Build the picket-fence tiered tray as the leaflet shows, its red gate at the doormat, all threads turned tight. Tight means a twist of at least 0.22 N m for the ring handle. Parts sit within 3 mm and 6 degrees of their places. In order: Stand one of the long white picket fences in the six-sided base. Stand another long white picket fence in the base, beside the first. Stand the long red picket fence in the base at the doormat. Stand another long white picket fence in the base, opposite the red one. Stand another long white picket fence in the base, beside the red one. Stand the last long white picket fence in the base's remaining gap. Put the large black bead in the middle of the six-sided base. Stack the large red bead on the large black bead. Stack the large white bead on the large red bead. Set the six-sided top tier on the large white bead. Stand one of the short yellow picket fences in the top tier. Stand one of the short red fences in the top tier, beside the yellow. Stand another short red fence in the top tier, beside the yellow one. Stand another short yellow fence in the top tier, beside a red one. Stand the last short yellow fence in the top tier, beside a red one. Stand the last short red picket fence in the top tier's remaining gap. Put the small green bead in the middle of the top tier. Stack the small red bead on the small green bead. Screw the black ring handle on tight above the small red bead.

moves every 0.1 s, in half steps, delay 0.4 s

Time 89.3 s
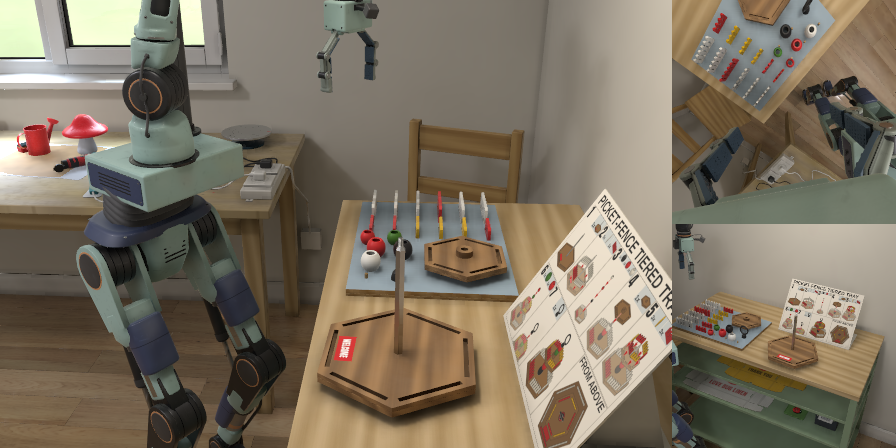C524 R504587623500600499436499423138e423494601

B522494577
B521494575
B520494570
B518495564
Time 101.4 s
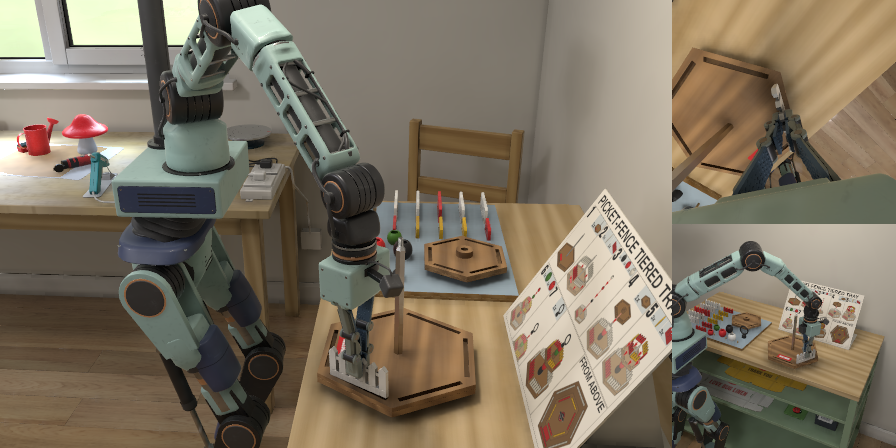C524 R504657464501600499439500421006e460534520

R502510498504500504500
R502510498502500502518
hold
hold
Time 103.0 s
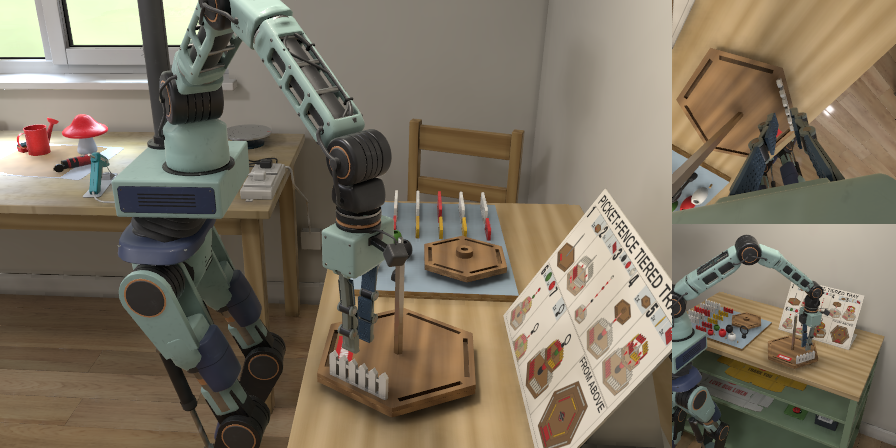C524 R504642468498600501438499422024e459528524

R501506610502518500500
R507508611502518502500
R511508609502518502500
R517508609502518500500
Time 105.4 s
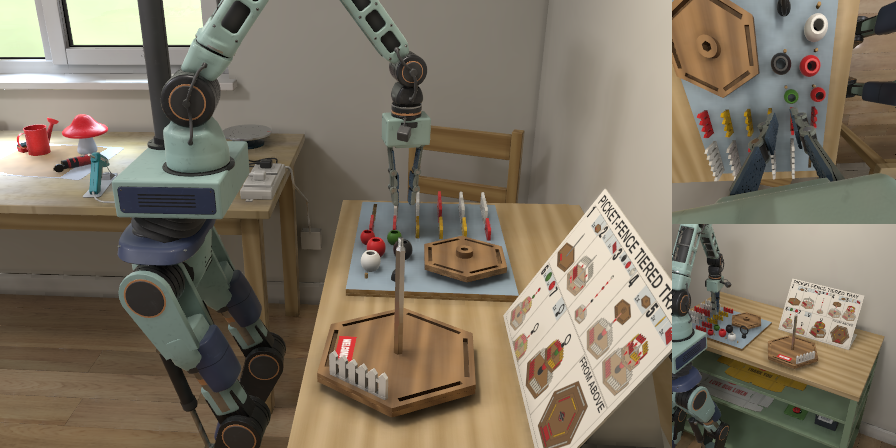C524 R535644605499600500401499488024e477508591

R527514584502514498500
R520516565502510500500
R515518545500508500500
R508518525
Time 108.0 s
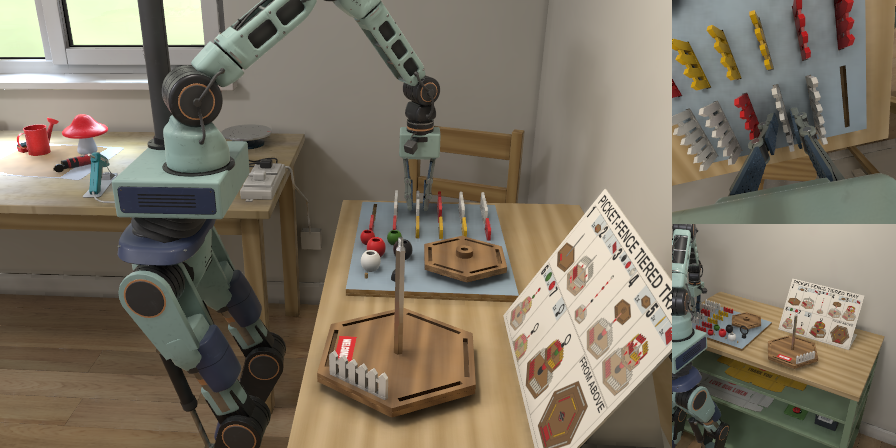C524 R547663640500600500400500509024e492529615

hold
hold
hold
R500478500
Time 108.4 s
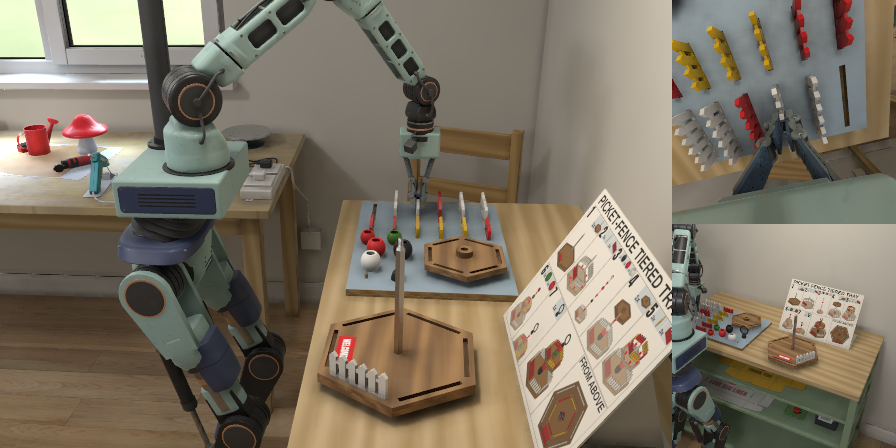C524 R547663640500600500401500510006e492528615

R500454496
R501428480500502500500
R503416458500506500500
R505426428500512502500e473454450
R506450406500516502500e483466445
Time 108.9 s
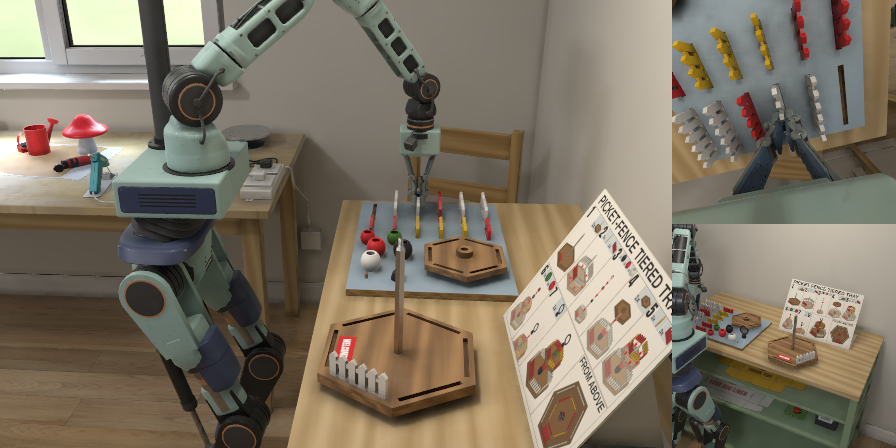C524 R547660640501600500401501510006e492527615

R509474394500518502500
R509488390500520502500
R509498388498520502500
R511502388498518500500
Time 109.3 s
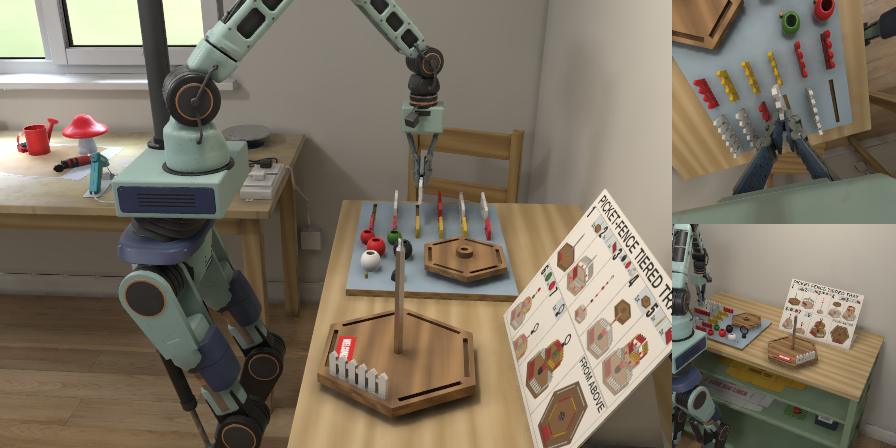C524 R548644629501600500401501517006e485517608

R509502388498518500500
R509502388498520500500
R509502390498520500500
R509502388498520500500
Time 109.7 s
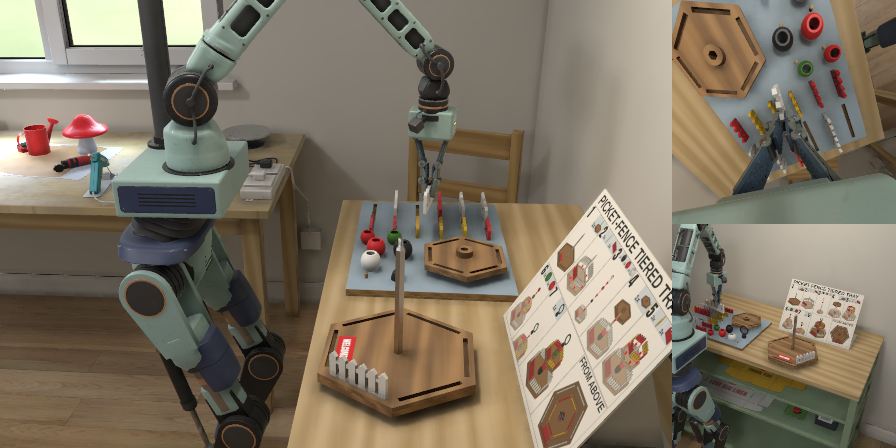C524 R549642605500600500405500531006e484514597

R509502386498518500500
R509502388498518500500e509514448
R509504390498518500500
R509502388498520500500
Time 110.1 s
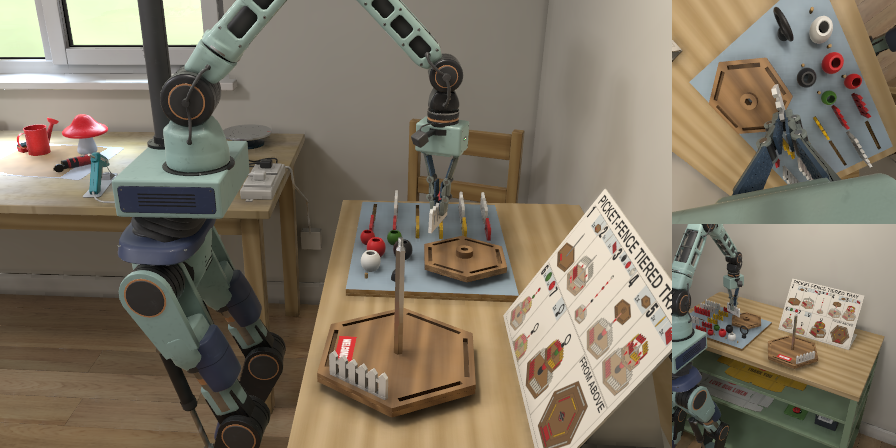C524 R551642581499600499410500544006e485515588

R509502388500520500500
R509502390500518500500
R509502388498518500500
R509502388498520500500
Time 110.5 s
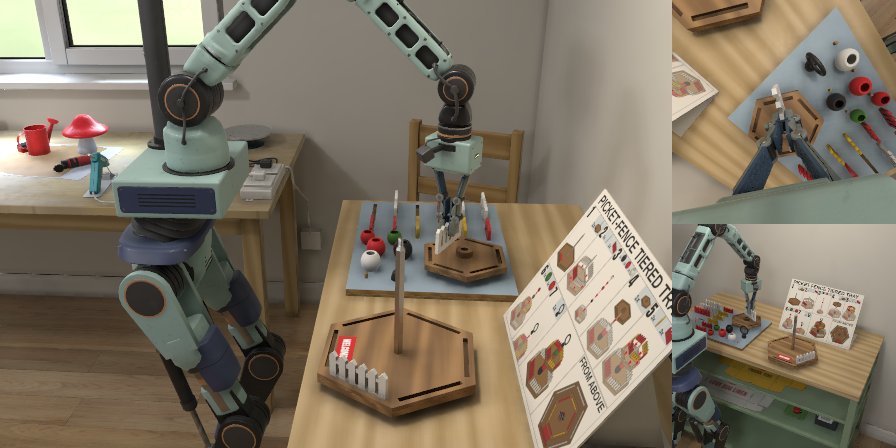C524 R553643556499600499417500556006e487518578

R509502390498520500500
R505502388498518498500
R501502390498518498500
R493502387498520500500
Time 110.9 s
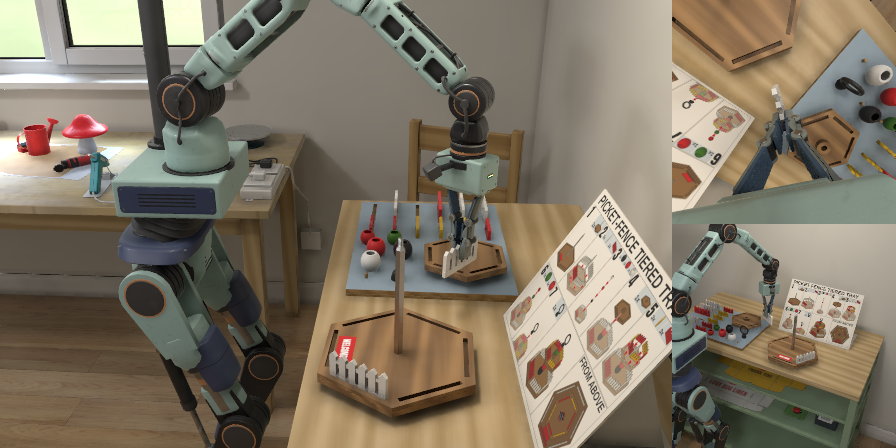C524 R555643532498600499427499568006e490523567

R485504389498520500500
R477502392498518500500
R463500393498518500500
R452502401500518498500
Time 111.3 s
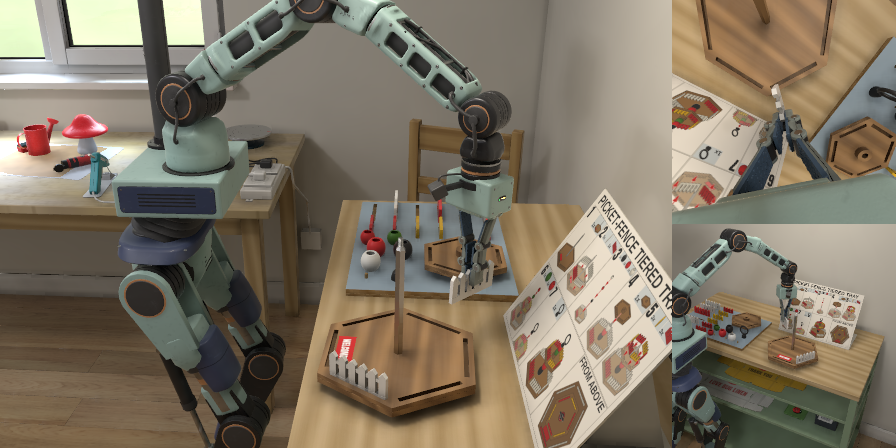C524 R555644508498600498437500578006e493532556

R444506404500518498500
R438508408498516500500
R441516420498514502500e475524452
R450524433498512500500
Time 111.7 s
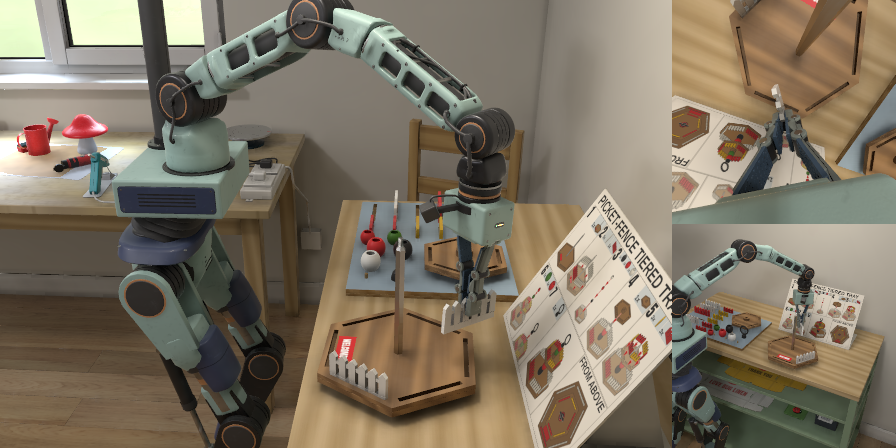C524 R549644484497600498449500586006e492541544

R467532452498508500500
R482534473500504500500
R493528490
R496522498
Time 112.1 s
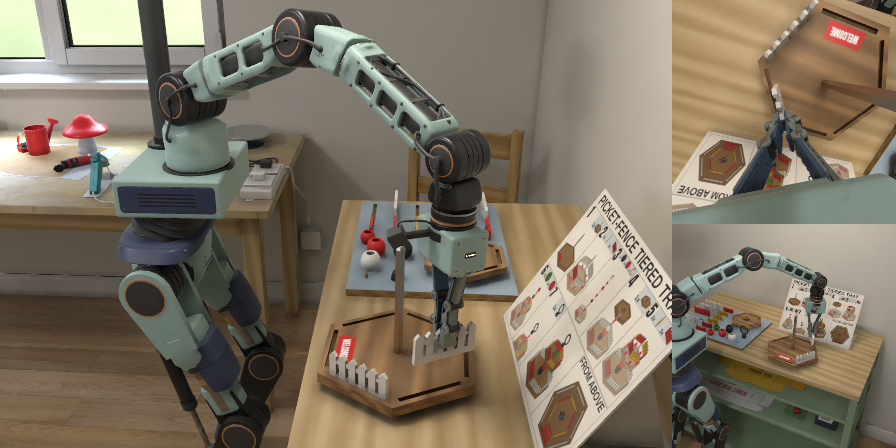C524 R537646468497600499458500591006e487547533

R500512502
R502506502
hold
hold
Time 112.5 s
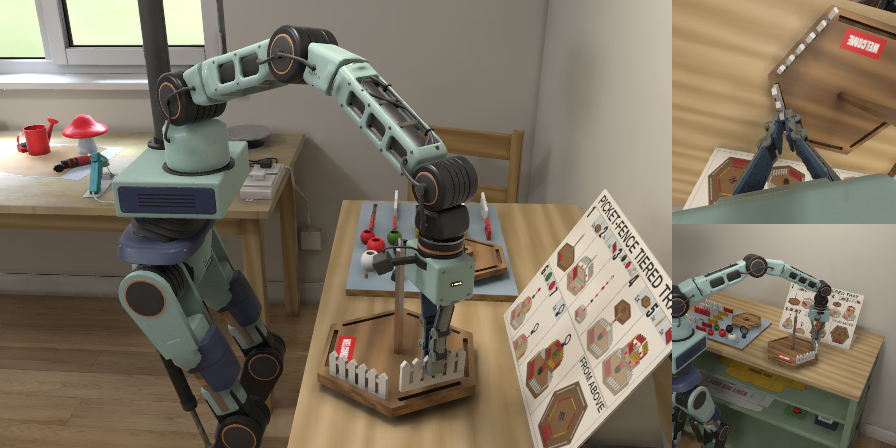C524 R532653461497600499462500592006e485552528

hold
R500502500
hold
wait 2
R498498500500502502500
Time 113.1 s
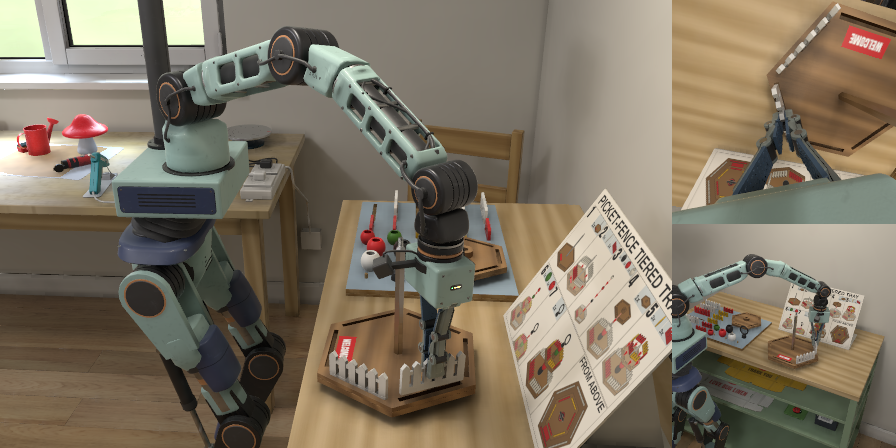C524 R532654461497600498462501592006e485553528

R496498498
R496502498
R496504498
R498508498
R500510500
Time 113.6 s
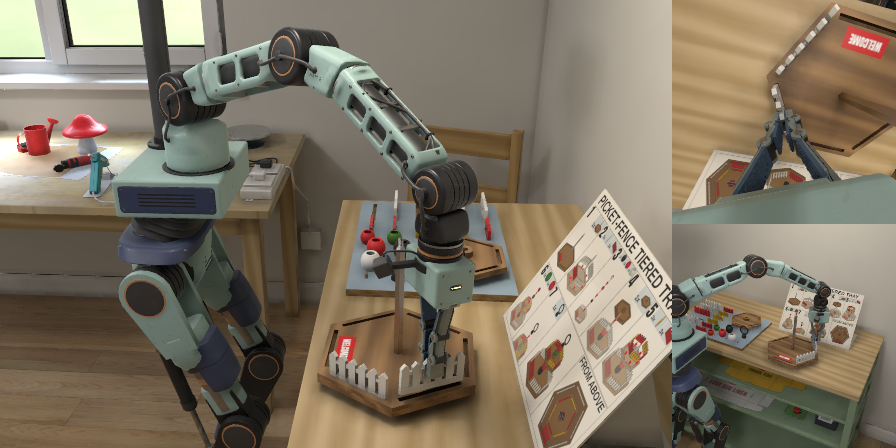C524 R532654461497600498463500593006e485553528

R502508500
R506504502
R504504502
R500506500500500496500
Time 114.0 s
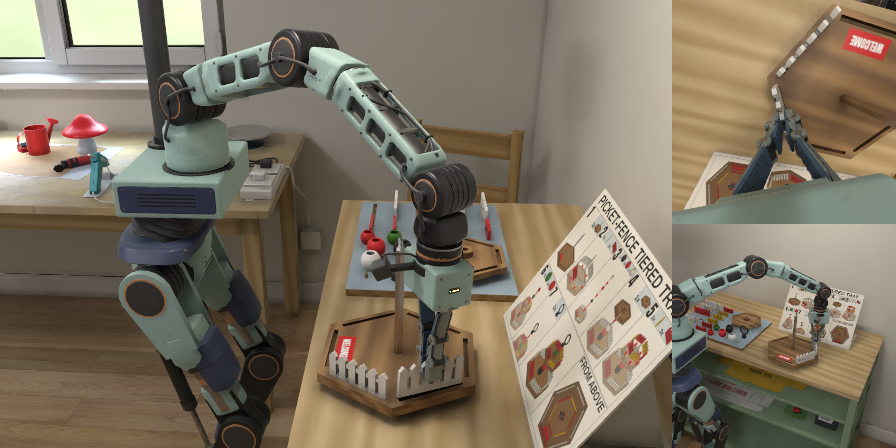C524 R531656460496600498463500593006e485554528

R496508498
R496506498502502496500
R498506498502502498518
hold
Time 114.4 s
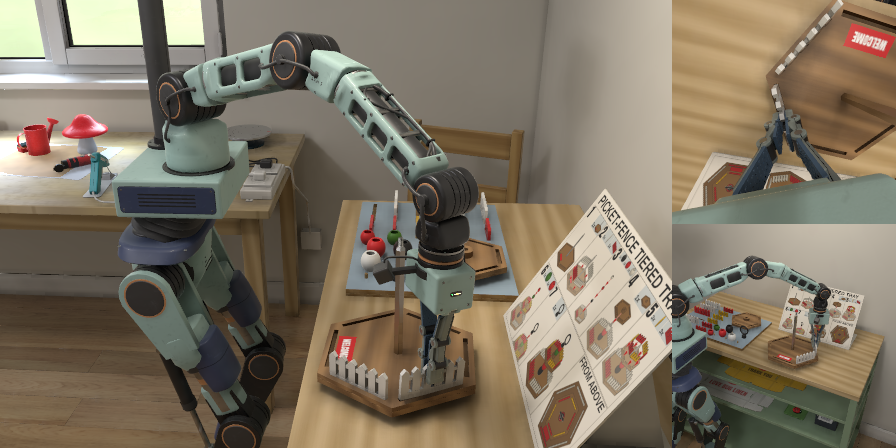C524 R532657461497600498463500593006e486555528

R500502500
hold
hold
hold
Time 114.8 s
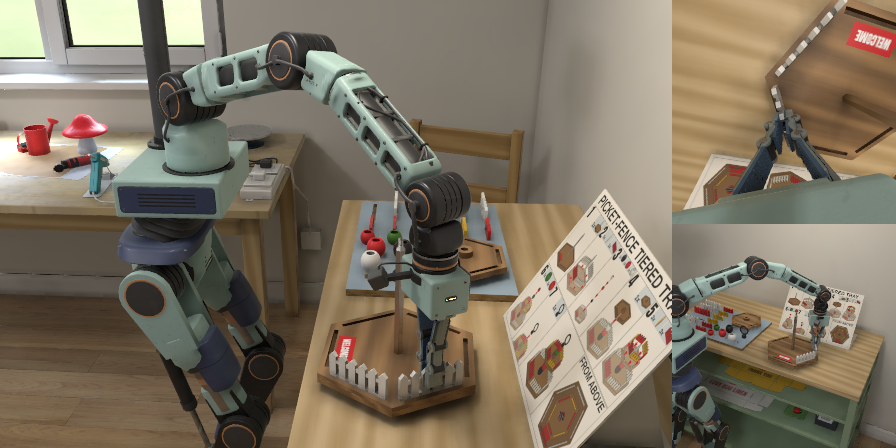C524 R531658460500600500463500593010e484554526

hold
hold
hold
hold
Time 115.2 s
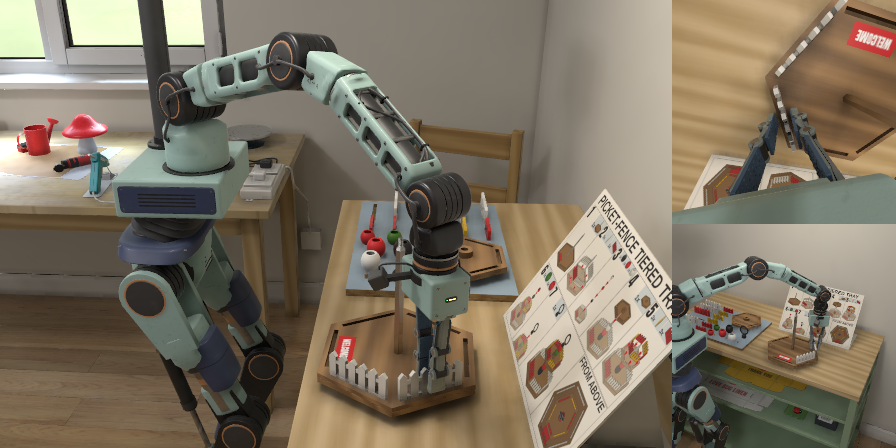C524 R531659460499600500463500593024e485554526

hold
hold
hold
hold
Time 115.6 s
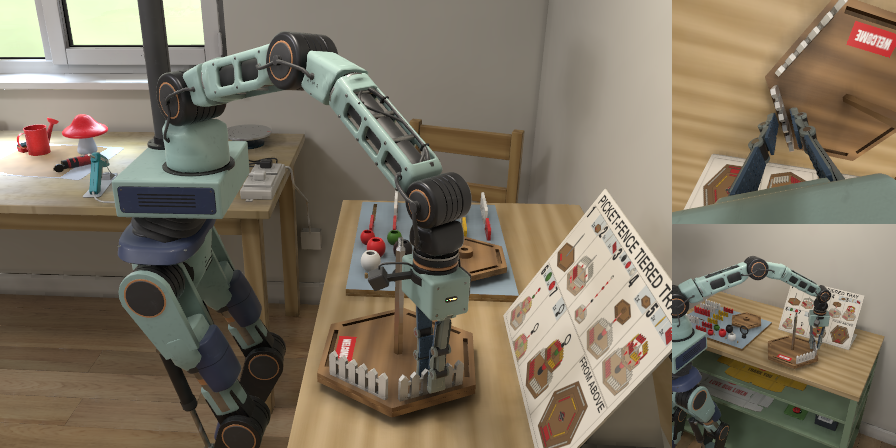C524 R531659460499600500463500593024e485554526

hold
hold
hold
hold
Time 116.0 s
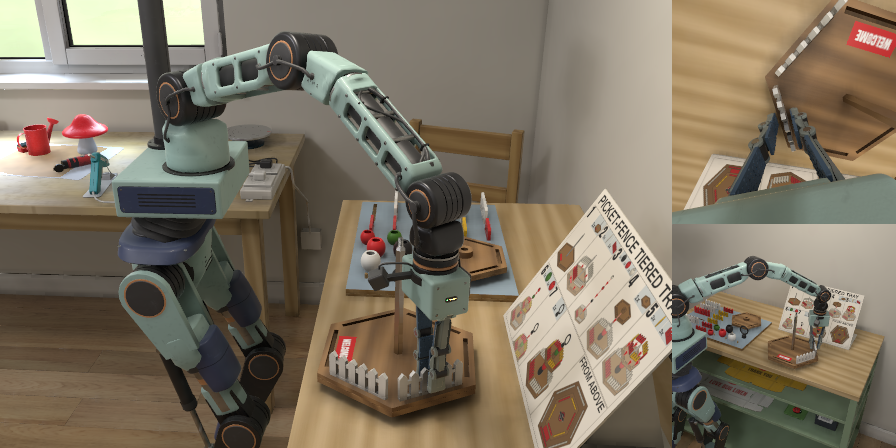C524 R531659460499600500463500593024e485554526

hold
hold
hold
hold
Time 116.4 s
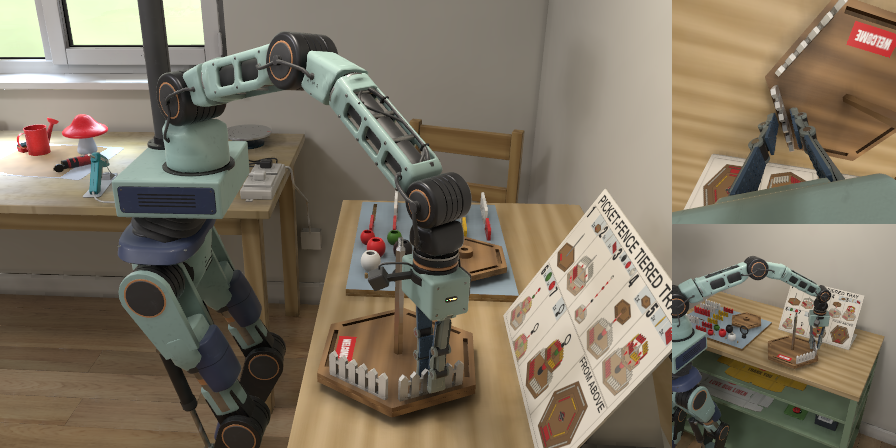C524 R531659460499600500463500593024e485554526

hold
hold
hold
R500478500
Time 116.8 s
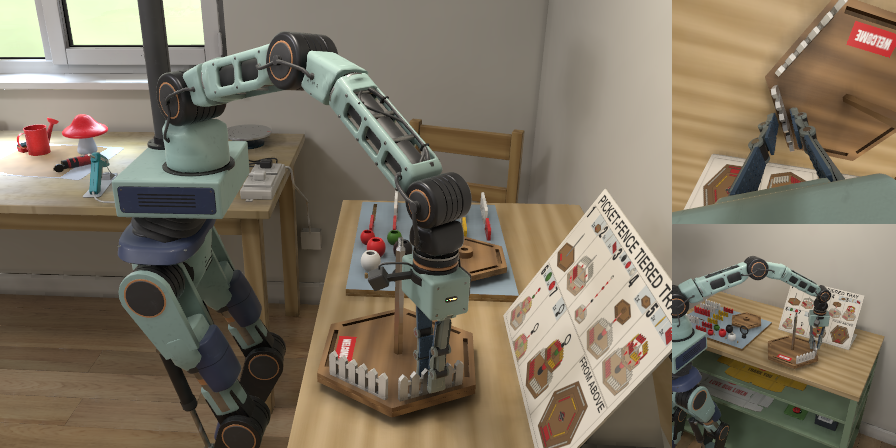C524 R531659460499600500463500593024e485554526

R502454502
R507430514500496498500
R514420531500494500500
R526432558500488500500
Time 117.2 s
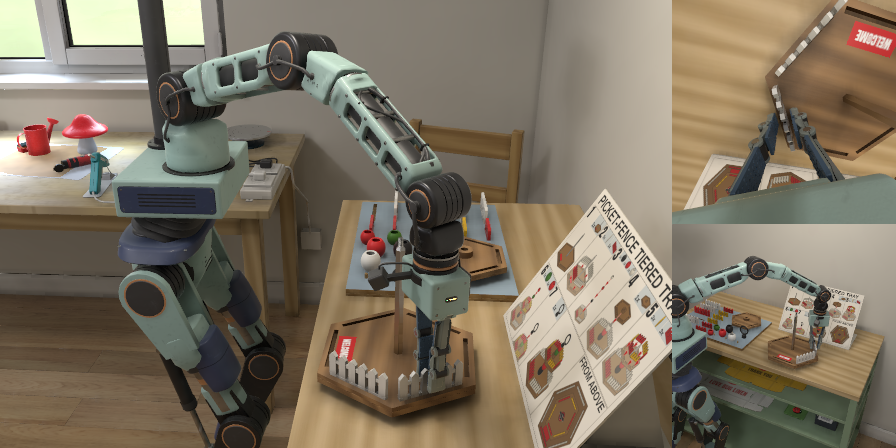C524 R531658460499600500463500593024e485554526

R537458583500484500500
R544480597500482502500
R544492601502482502500
R542500603502482500500
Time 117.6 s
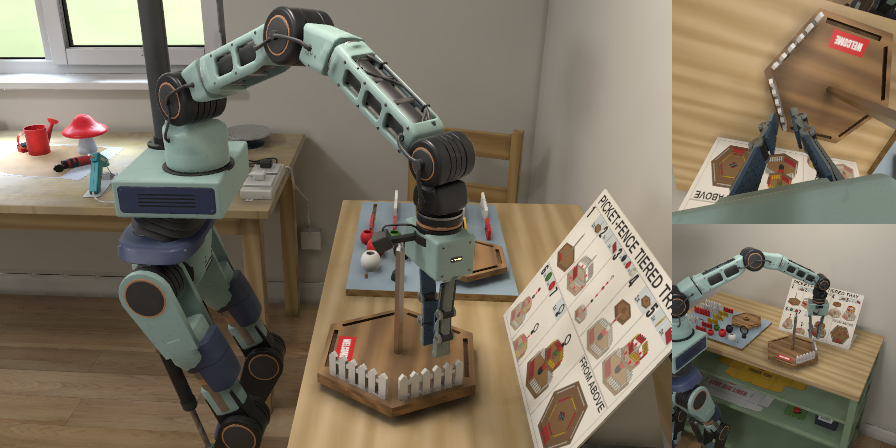C524 R534643465500600499460501592024e484545530

R537502605500482500500
R532502602500482500500
R527502604502480500500
R523502606502480500500e499472542
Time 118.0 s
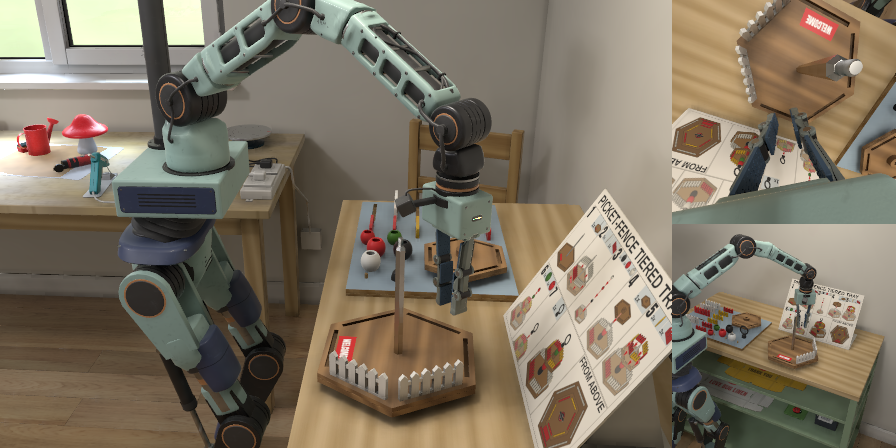C524 R543639486500600499448500586024e486535542

R521502610502480500500e497472544
R515502607500482500500e499474546
R511502609500482500500
R507502611502480502500
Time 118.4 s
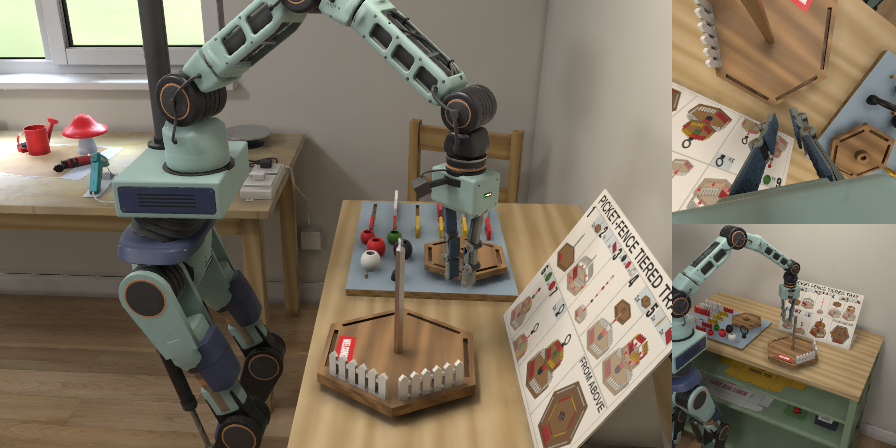C524 R550640509500600499436501577024e488528554

R507502609502480502500
R507504611502482500500
R507502609500482500500
R505502609500480500500
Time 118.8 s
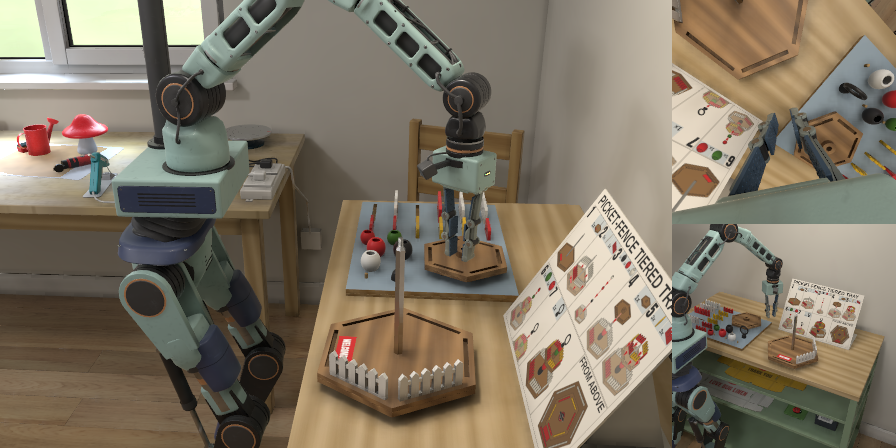C524 R553640532500600499426501567024e488522564

R507502609500480500500
R505502611502482500500
R507502609502482500500e500498536
R507502607502482500500e502502536
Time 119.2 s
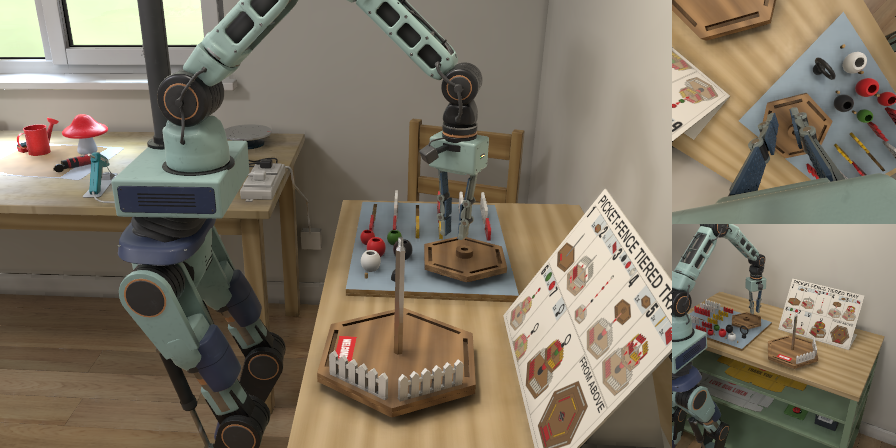C524 R555641556500600499417500556024e487518575

R507502611500480500500e503504540
R507502613500480500500
R507502611502480500500
R507502611502480500500
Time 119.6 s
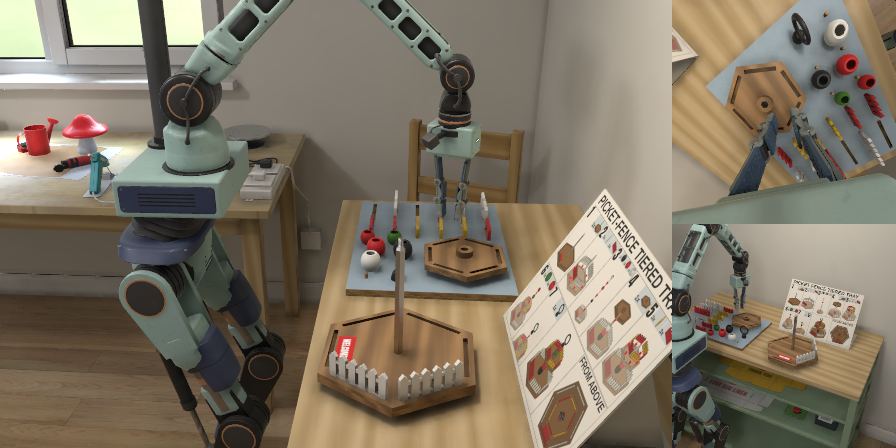C524 R556641580500600500410500543024e487517585

R505504609500482500500
R505506609500482500500
R505510609502480500500
R506516597502482500500
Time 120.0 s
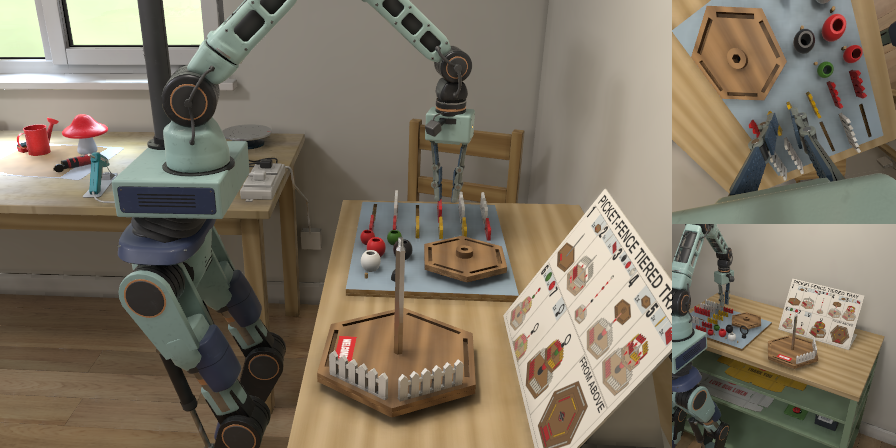C524 R558642604500600500404500529024e488518594

R505522582502486500500
R504528558500490498500
R504530536500494498500
R503526516
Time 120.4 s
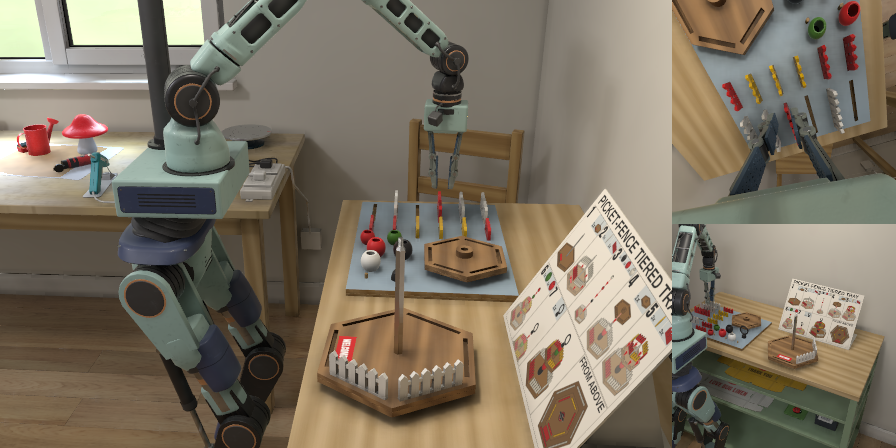C524 R559643627500600500401500515024e490522605

R502520506
R498512500
R498506500
hold
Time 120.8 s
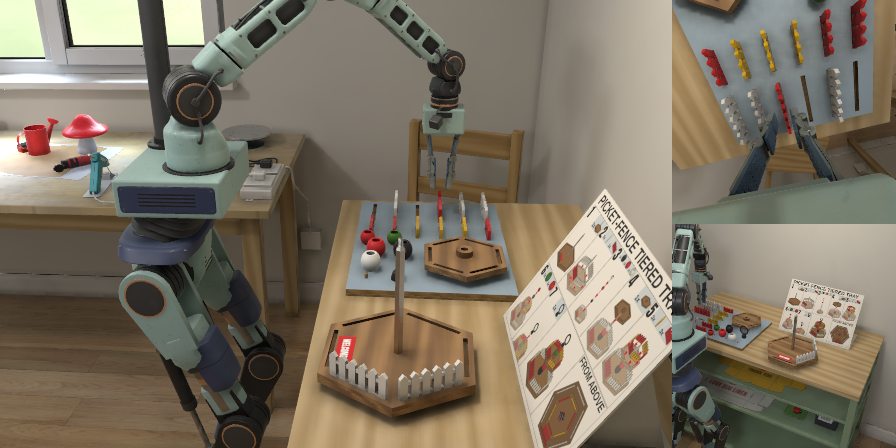C524 R560649638500600500400500509024e493528612

hold
hold
hold
hold
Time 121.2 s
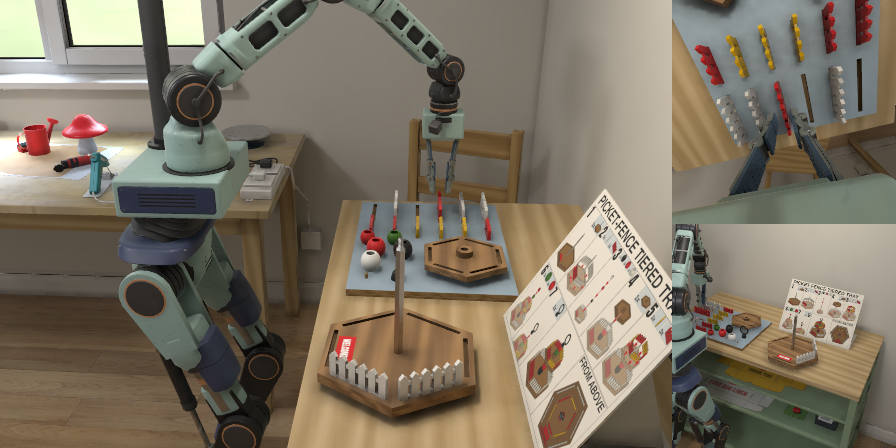C524 R560652639500600500400500509024e494529612

R502500498
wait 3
R500514500
R500530500
R500542500500500502500
R500546500
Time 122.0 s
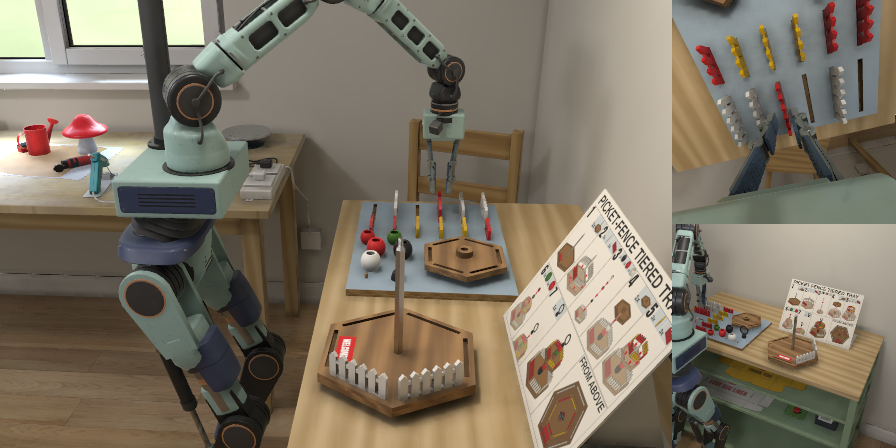C524 R560652639500600500400500509024e494529612

R502536498
R502522500
R500510500
R498506500
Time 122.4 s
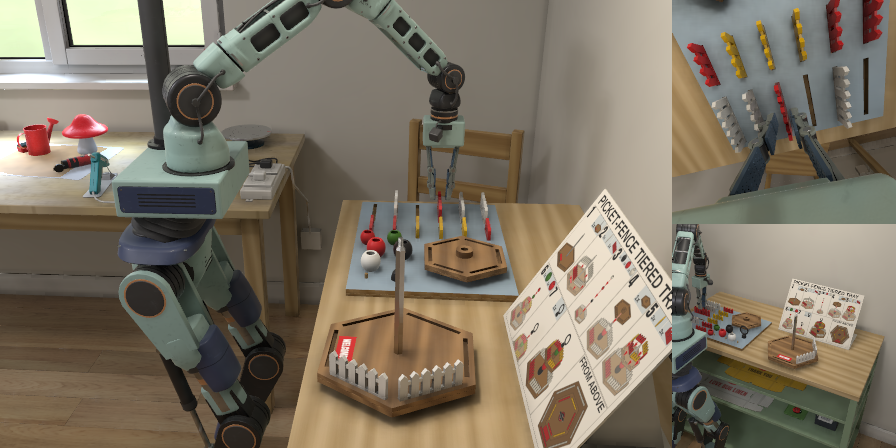C524 R560657639500600500400500509024e496533613

R500502500
hold
R500500500500500500476
R500500500
